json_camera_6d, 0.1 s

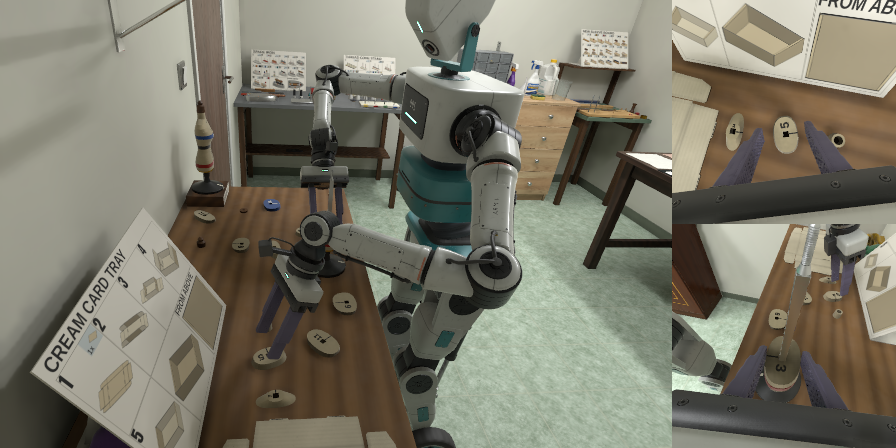R -22 6 1102, 7 96 -28, -98 2 -18, 55. L -135 232 827, -41 87 28, -44 -46 77, 66. Base. Camera 667, 7 -87 -48
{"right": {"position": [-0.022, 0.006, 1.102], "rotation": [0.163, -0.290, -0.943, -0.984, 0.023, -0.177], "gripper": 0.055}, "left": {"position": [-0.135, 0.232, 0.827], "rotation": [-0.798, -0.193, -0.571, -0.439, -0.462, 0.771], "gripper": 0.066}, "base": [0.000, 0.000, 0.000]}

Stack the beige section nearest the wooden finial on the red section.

{"right": {"position": [-0.022, 0.009, 1.104], "rotation": [0.163, -0.289, -0.943, -0.984, 0.023, -0.177], "gripper": 0.046}, "left": {"position": [-0.135, 0.232, 0.827], "rotation": [-0.798, -0.193, -0.571, -0.439, -0.462, 0.770], "gripper": 0.066}, "base": [0.000, 0.000, 0.000]}
